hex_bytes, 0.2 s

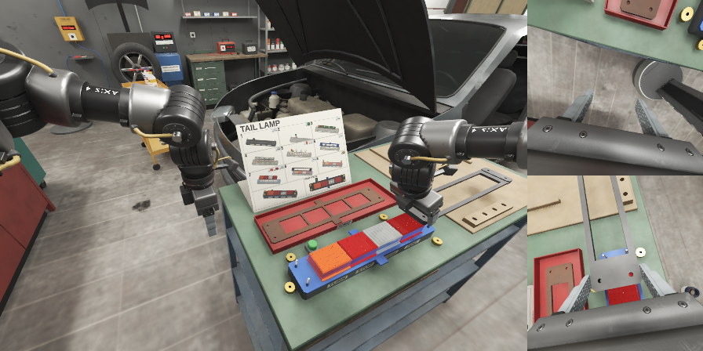R 435 453 456, 49 84 23, 42 0 -91, 84. L -142 424 393, 0 100 0, 42 0 -91, 74. Base. Camera 556, 0 59 81, 100 0 0

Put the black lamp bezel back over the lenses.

5CF7FC69A8017FD819543800800800800800800531800800800
